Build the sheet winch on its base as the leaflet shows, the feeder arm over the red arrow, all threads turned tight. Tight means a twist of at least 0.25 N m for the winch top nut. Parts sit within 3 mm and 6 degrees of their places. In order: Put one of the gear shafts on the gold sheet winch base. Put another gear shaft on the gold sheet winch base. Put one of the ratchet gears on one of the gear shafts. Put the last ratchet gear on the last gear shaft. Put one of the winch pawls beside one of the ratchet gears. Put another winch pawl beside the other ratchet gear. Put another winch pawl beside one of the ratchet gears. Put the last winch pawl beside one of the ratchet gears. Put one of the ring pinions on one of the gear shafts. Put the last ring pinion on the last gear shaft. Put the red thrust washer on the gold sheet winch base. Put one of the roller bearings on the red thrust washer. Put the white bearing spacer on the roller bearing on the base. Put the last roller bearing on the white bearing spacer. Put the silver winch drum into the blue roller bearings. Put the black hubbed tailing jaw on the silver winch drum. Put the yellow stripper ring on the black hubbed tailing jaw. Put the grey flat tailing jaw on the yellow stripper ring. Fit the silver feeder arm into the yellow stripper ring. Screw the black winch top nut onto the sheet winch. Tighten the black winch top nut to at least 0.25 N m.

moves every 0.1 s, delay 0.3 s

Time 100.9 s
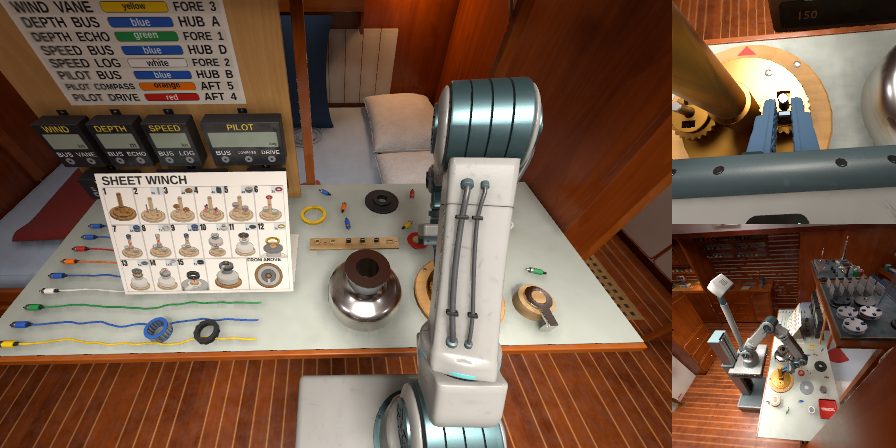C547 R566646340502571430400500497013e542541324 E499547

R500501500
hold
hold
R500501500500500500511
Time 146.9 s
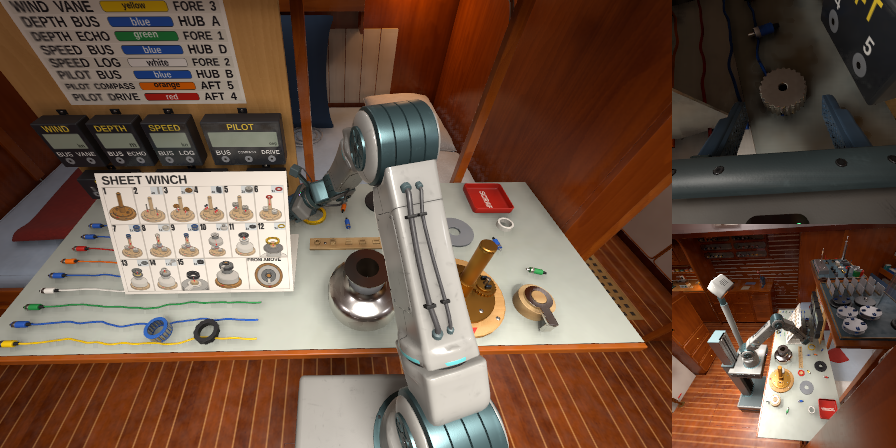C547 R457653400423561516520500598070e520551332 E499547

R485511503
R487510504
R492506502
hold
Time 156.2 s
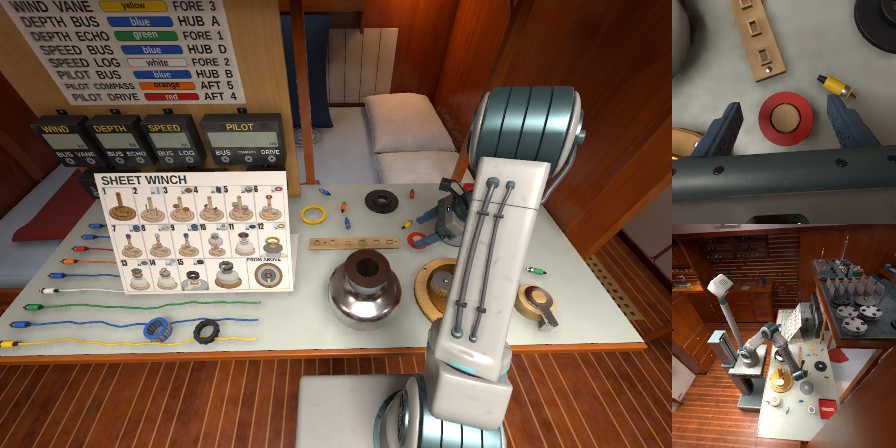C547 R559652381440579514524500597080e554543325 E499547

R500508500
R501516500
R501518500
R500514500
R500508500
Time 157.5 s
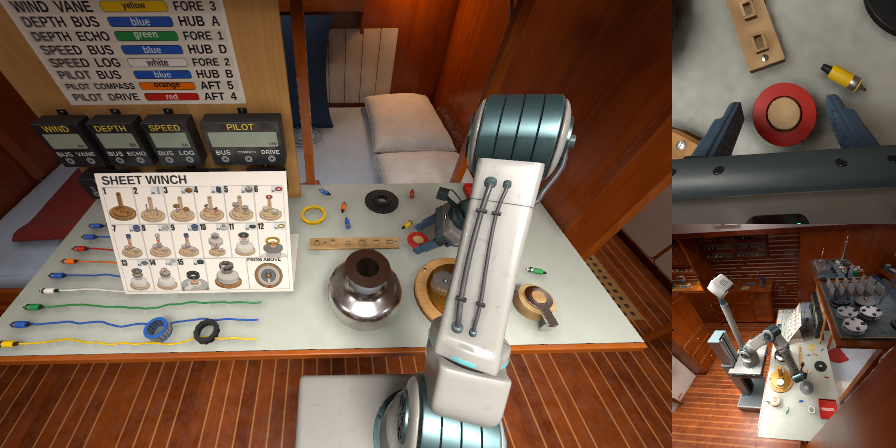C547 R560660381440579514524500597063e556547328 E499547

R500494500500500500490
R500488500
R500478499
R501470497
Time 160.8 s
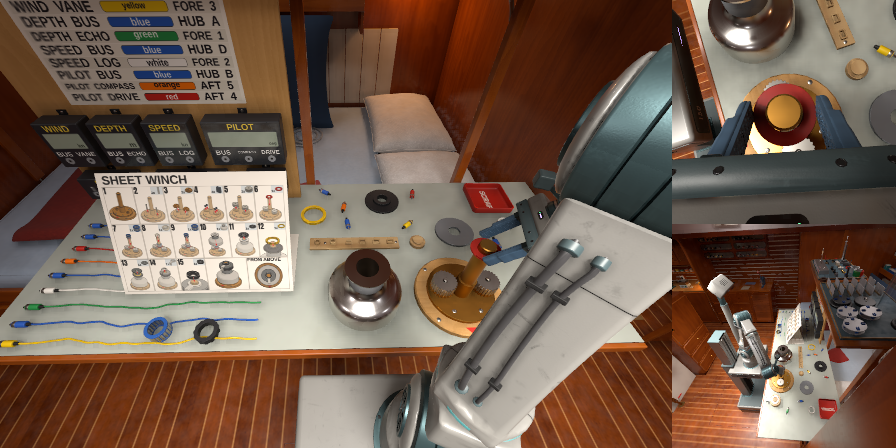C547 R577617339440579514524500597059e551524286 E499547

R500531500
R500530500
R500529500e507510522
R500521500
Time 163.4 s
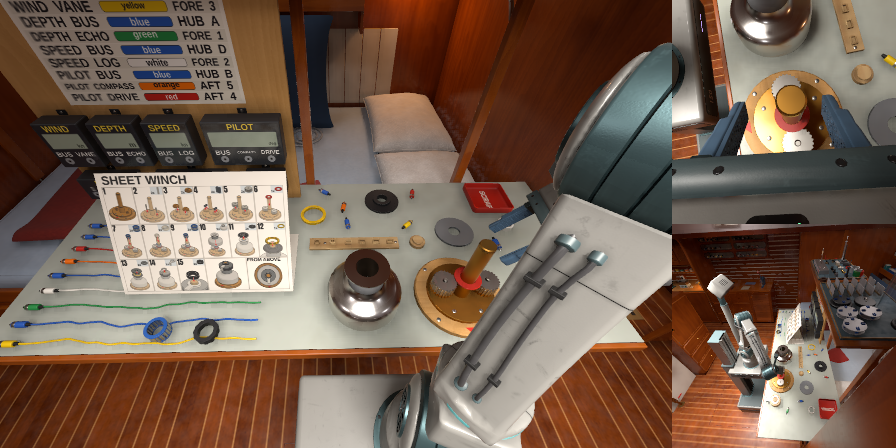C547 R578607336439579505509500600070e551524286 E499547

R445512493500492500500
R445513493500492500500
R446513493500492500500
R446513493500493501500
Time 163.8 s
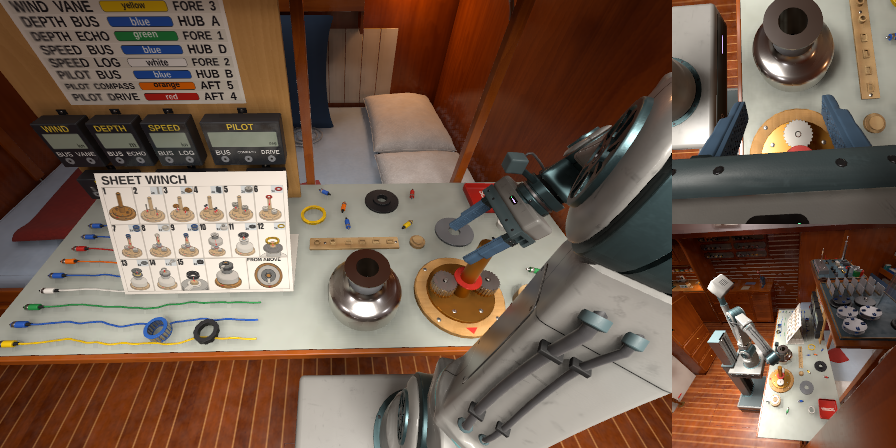C547 R557606334439579497495500600070e545521273 E499547

R445513493500493501500
R445513493500492500500
R446514494500492500500
R446514494500493501500
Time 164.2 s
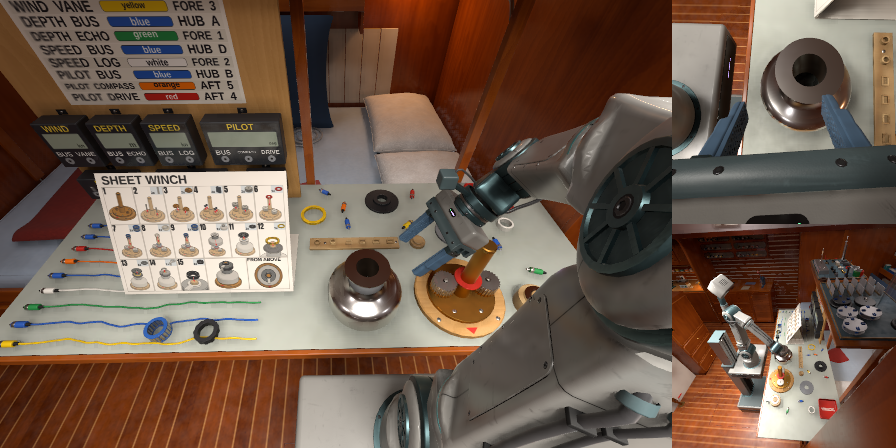C547 R534611331439579490484500599070e542521266 E499547

R445513493500493501500
R445513493501493500500
R445513494501493500500
R445513494500493501500
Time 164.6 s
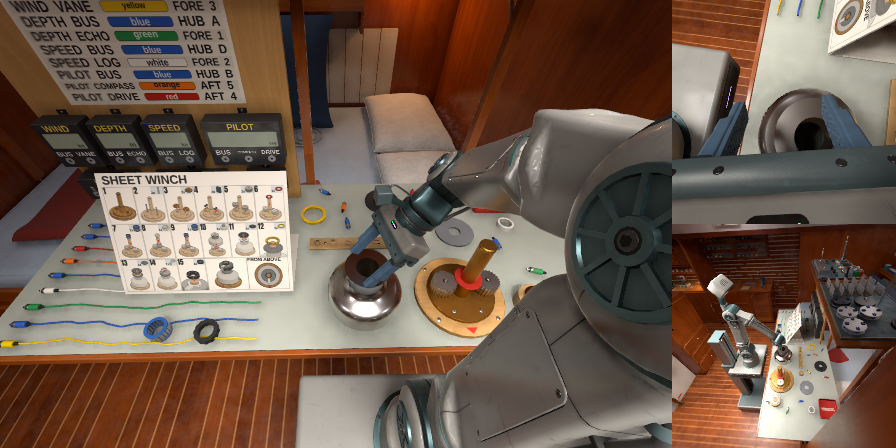C547 R511617328441579483473501596070e540521265 E499547

R445513495500492501500
R445513495500492501500
R445513494500493501500
R445513494500493501500
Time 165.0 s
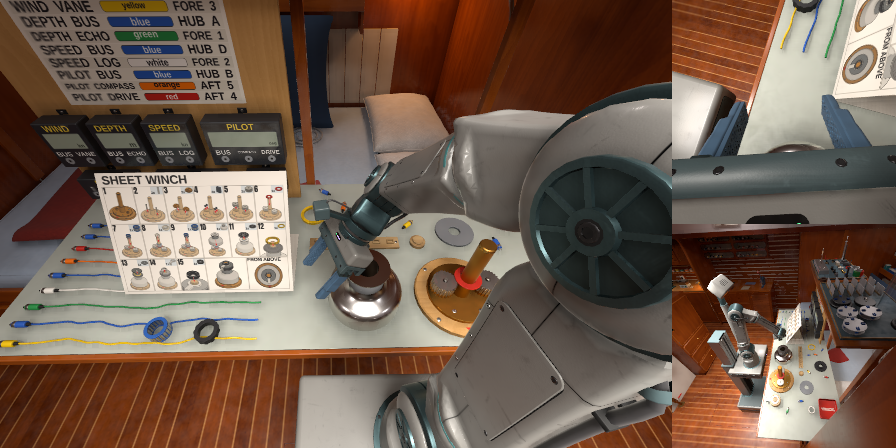C547 R488623325443579477462500593070e538521270 E499547

R445513494500493501500
R445513495500493501500
R445513495500493500500
R445513495501492500500
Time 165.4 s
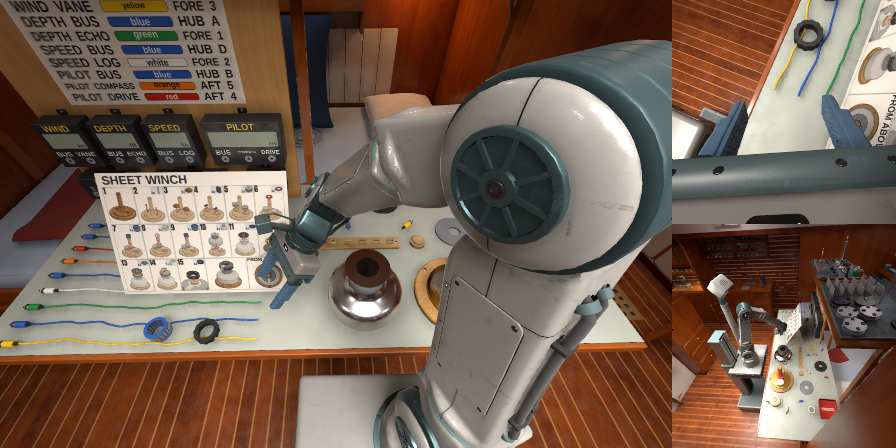C547 R465628322446579470452501588070e531522282 E499547

R444513495501492501500
R444513495500493501500
R445513495500493501500
R445513495500493501500
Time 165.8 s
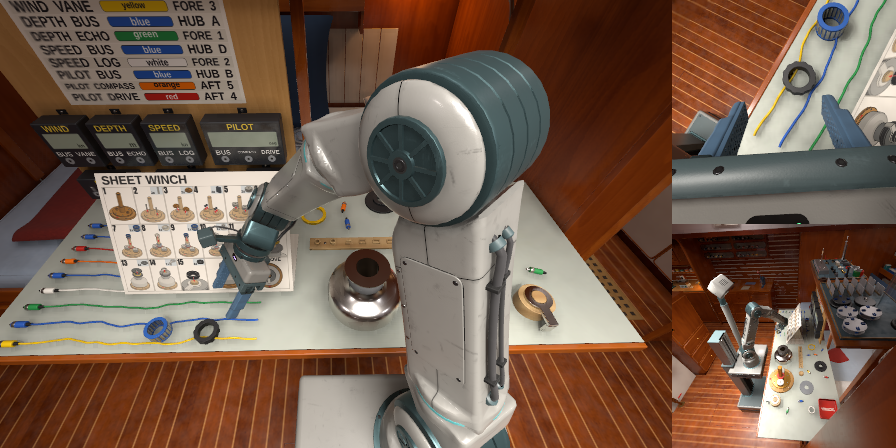C547 R442634319450579465442500582070e521527294 E499547

R445513495500493501500
R447513495500493501500
R452514496500494501500e462526510
R466518497500496500500
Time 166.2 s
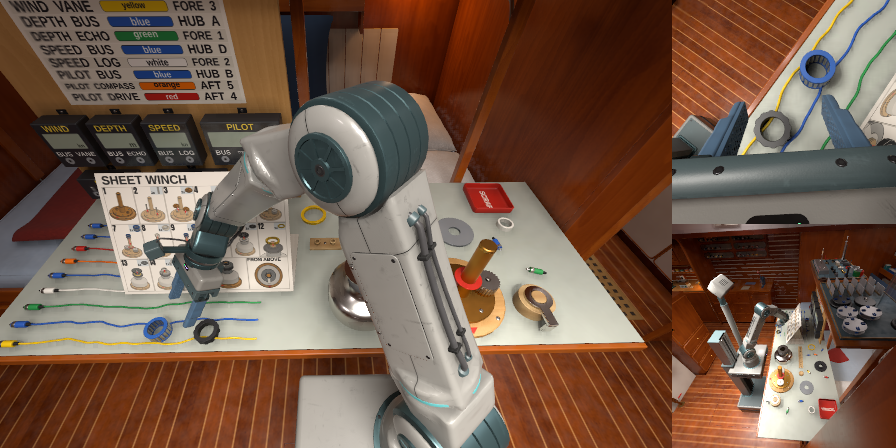C547 R419640317454579459434501575070e506535304 E499547

R482521499500498500500
R494515501
hold
hold
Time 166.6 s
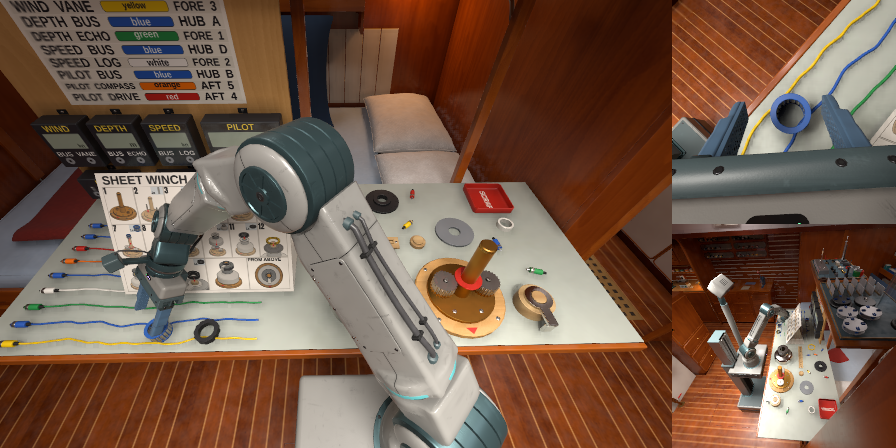C547 R402647314458579455428501569070e491546309 E499547

hold
hold
hold
R500510501
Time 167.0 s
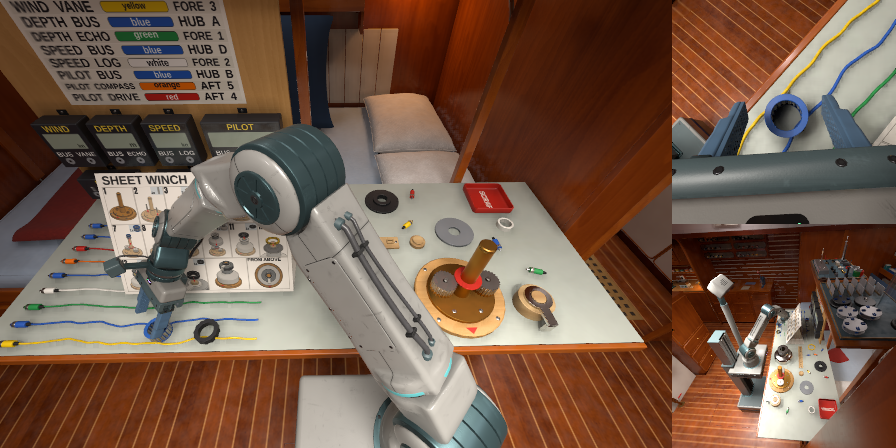C547 R401649315458579455428501569070e489548310 E499547

R499521501
R499525501
R500521500
R501512500
hold
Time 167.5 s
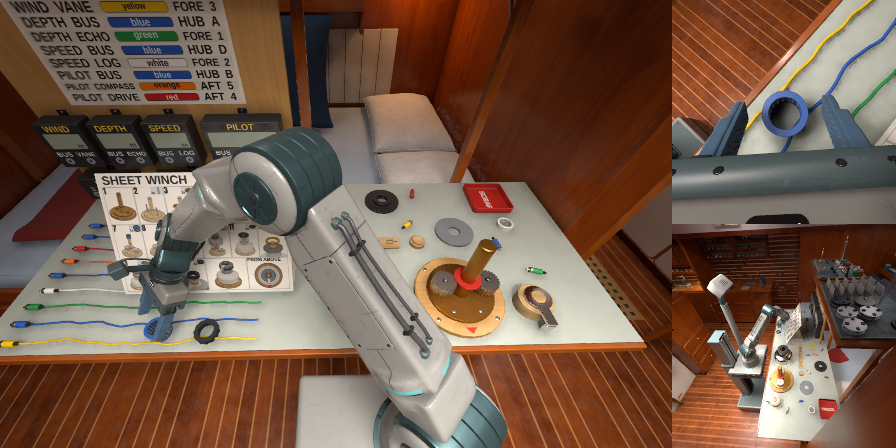C547 R401654315458579455428500569070e488551312 E499547

hold
hold
R500500500501500500460
R500500500500500500460
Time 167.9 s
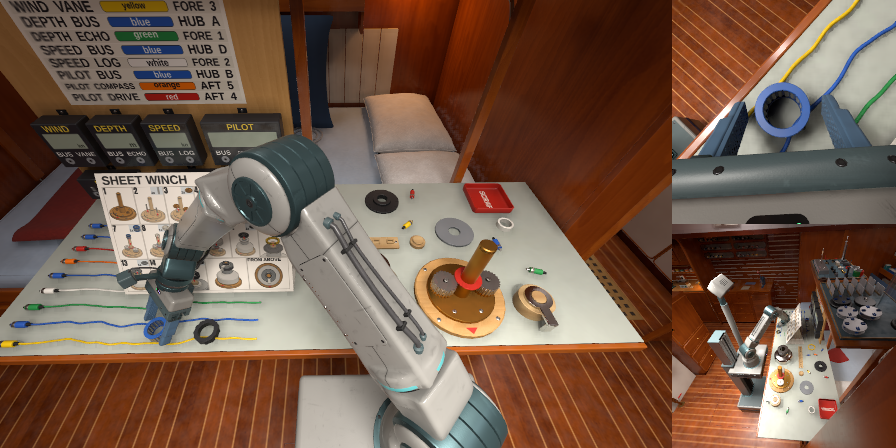C547 R401659315458579455428500569070e486554314 E499547

R500500500500500500460
R500500500500500500490
R504491500500500500490
R509477501500500500490
R522468503
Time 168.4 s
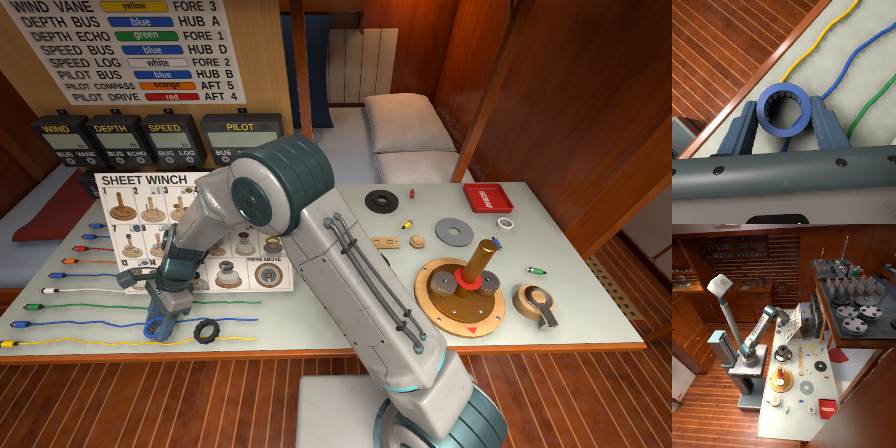C547 R401659315458579456428500569049e486554314 E499547

R539472505
R551478507
R555481507
R555481506
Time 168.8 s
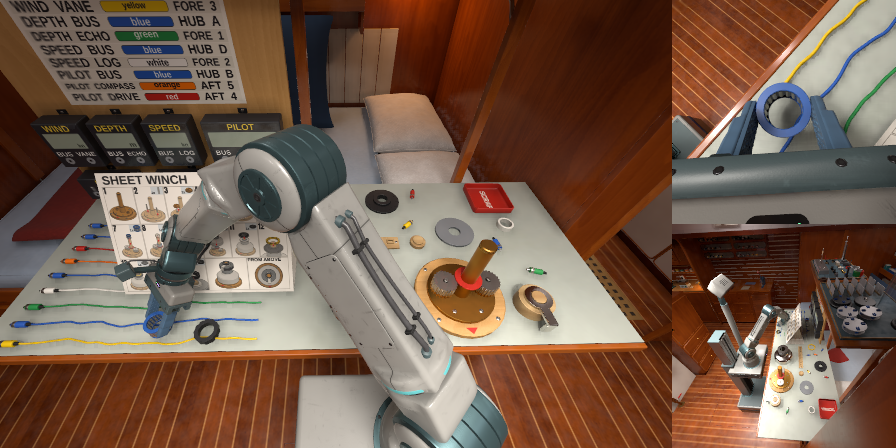C547 R405652315458579456428500569049e491548311 E499547

R554481506
R554481507
R554481507
R555481507
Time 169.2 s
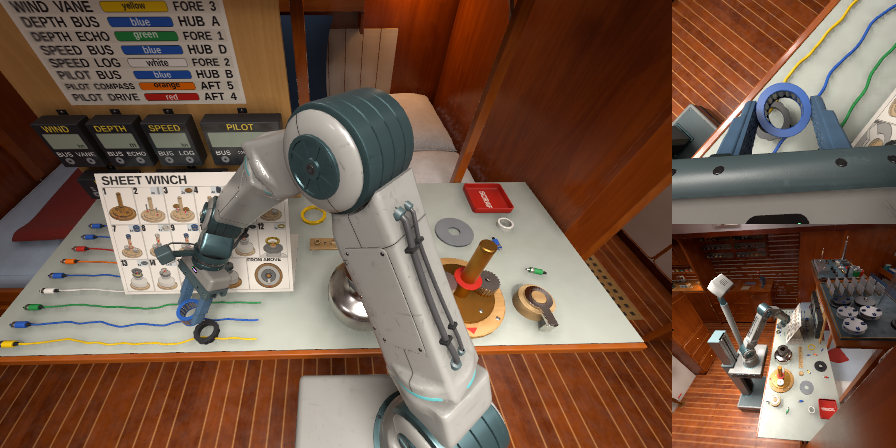C547 R427643318457579456428500570049e506537307 E499547

R555481506
R554481506
R554481507
R554481507500499499500
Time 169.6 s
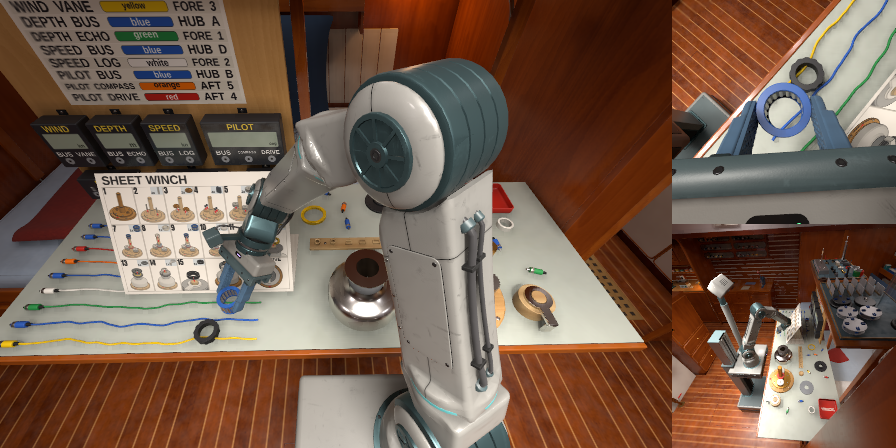C547 R449635321457579456428500570049e520529299 E499547

R555480507
R555480507
R555481508
R554481508
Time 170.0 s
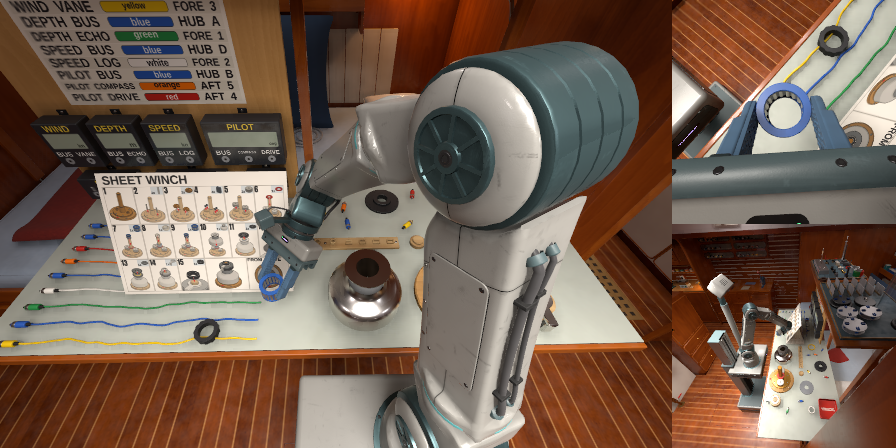C547 R472627324457579456428500570049e529524289 E499547

R554481507
R554481507
R554480507
R554480508
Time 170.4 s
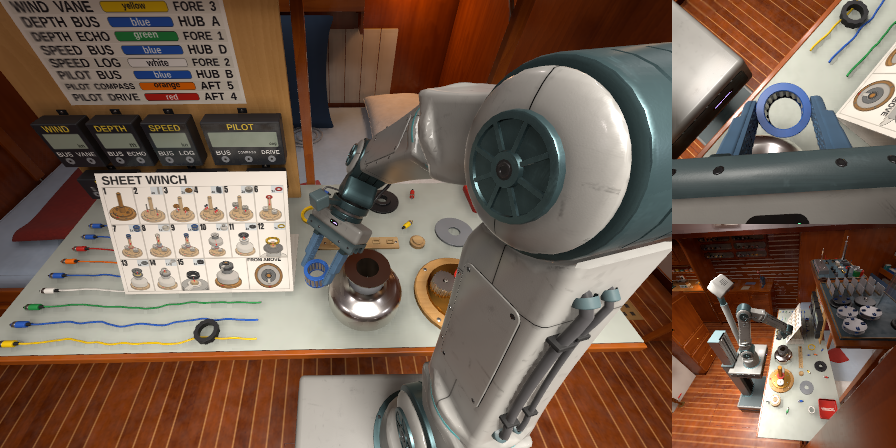C547 R494619327457579456428500570049e535522282 E499547

R555481508
R555482508
R555483508
R556486508
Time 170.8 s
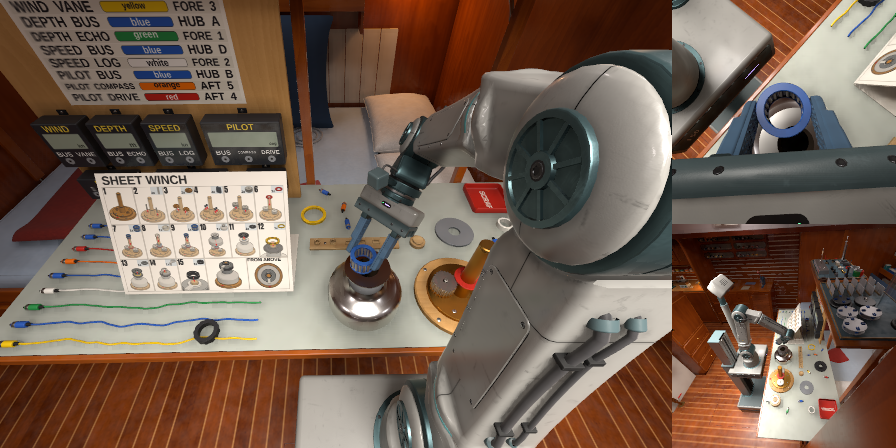C547 R517610330457579456428499569049e539522278 E499547

R557489508
R558493508
R558496508
R557498508
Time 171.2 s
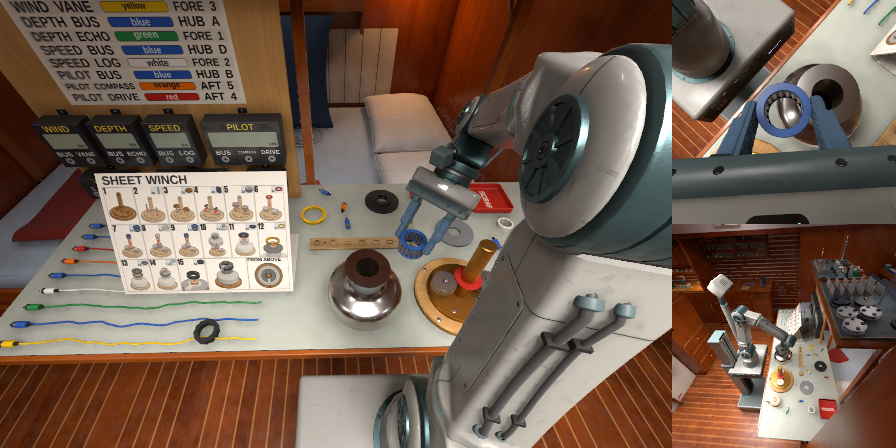C547 R540604333457579456428499569049e542522281 E499547

R555499508
R545505506
R531512504
R516513502
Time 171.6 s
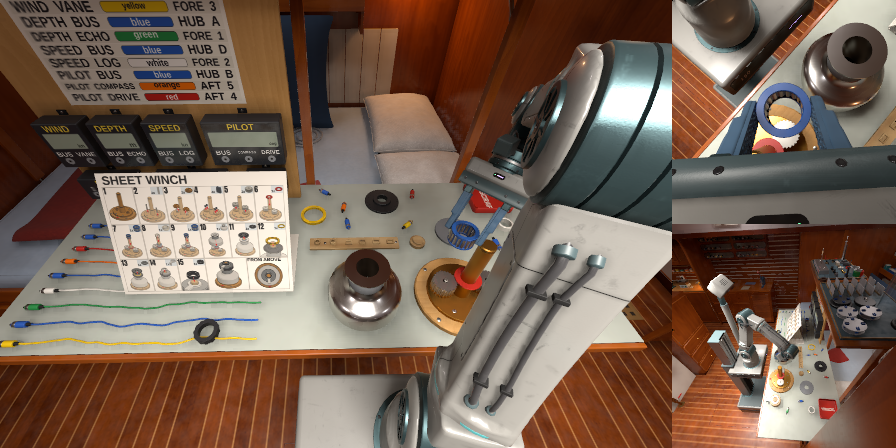C547 R563601336457579456428499569049e547524290 E499547

R506508501
hold
hold
hold
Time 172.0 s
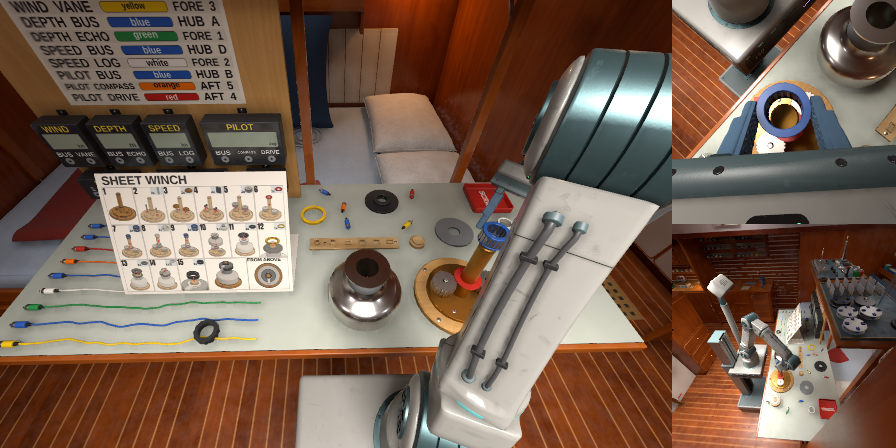C547 R577605338457579456428500569048e552527297 E499547

R500502501
R500504501
R500507501
R500508500
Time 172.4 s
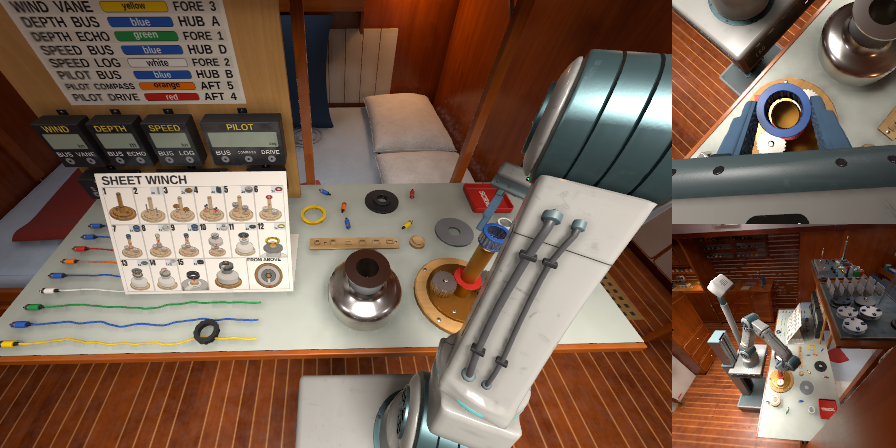C547 R577606338457579456428500569048e552528298 E499547

R500510500
R500514500
R500524500
R500534500
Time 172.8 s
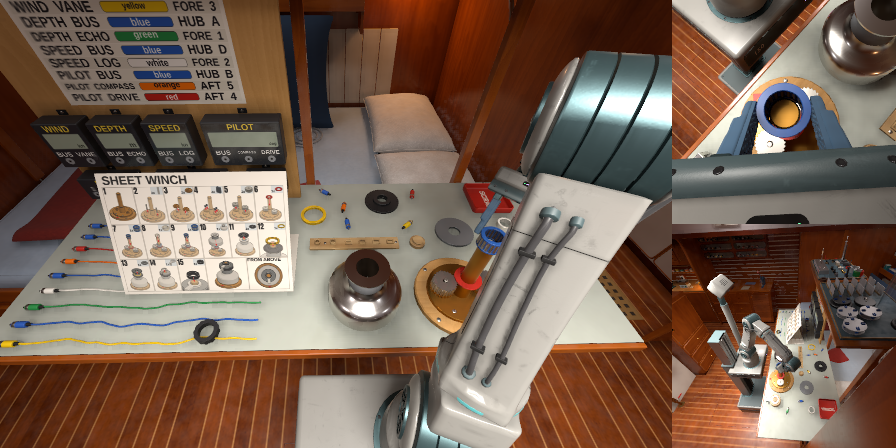C547 R577609338457579456428500569048e553528299 E499547

R500539501
R500539501
R500539500
R500537501
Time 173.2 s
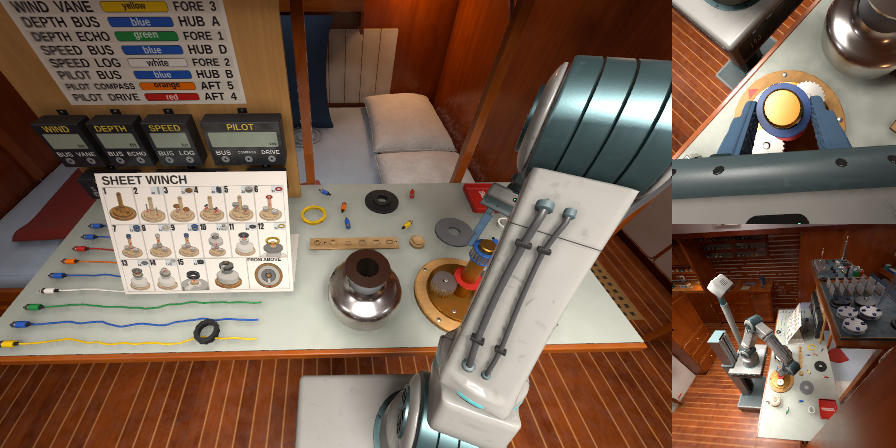C547 R577620338457579455428500569048e554530303 E499547

R500526500
R500513501
R500505500
hold
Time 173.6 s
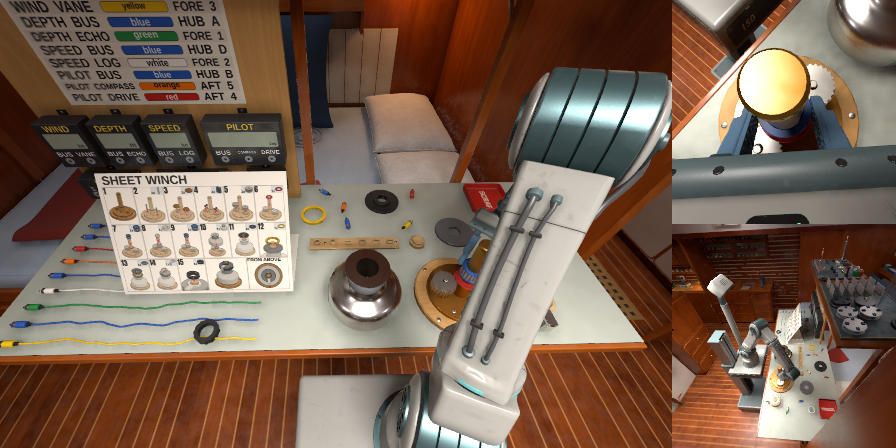C547 R577636338457579455428500569048e557534310 E499547

hold
R500500500500500500520
hold
hold
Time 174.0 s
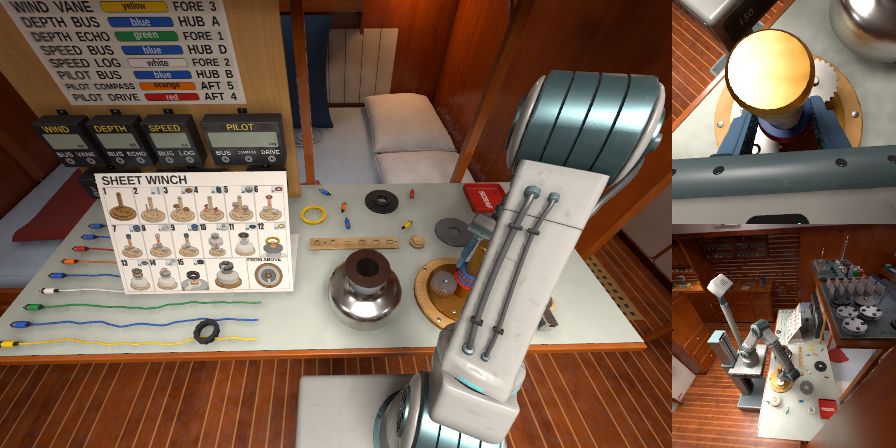C547 R577638338457579455428500569048e558535312 E499547

R500500500
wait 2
R508489509500498500500
R517479517500496499500
R523483523500490499500
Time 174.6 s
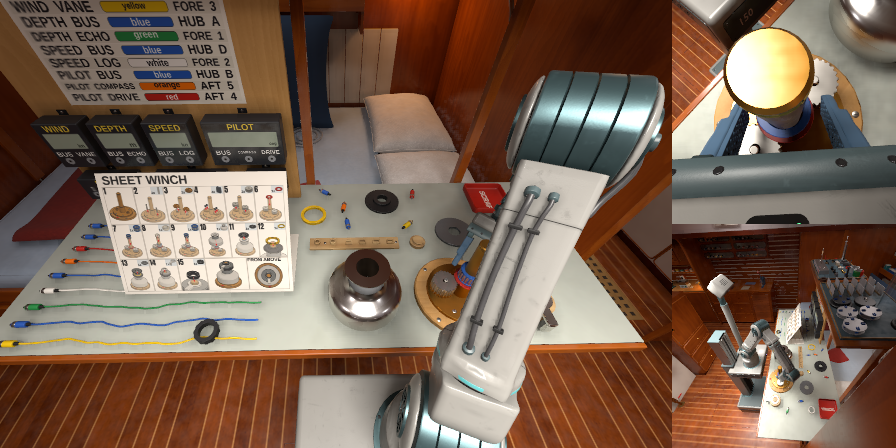C547 R577638338457579455428500569068e558535312 E499547

R524493524500485500500
R523502524500481500500
R522506522501481500500
R521507521501481499500
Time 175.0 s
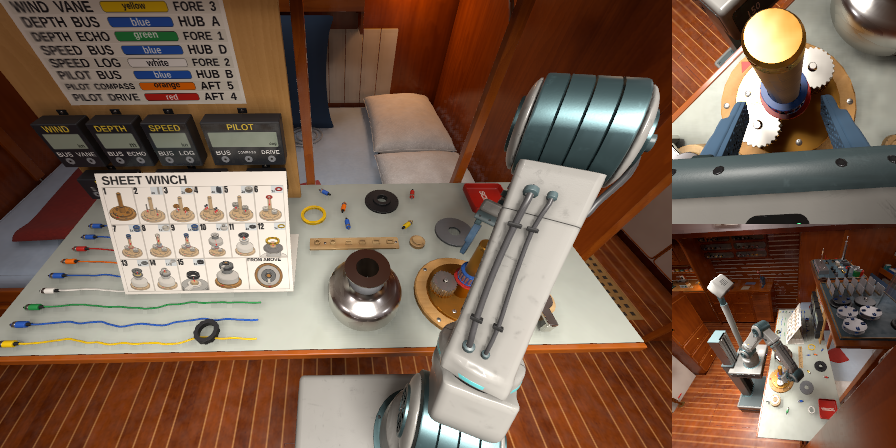C547 R583632344461579453423500564068e559537315 E499547

R521507521501481499500
R521508522501481500500
R521508522501481500500
R522507521501481499500
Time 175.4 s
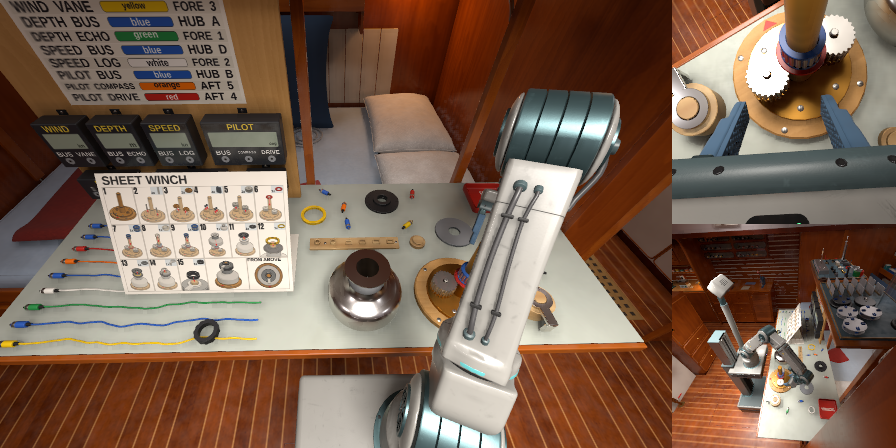C547 R593634353475579445409500541068e562544323 E499547

R521507522501481499500
R521507522501481499500
R521508523500481500500
R521507523501481500500
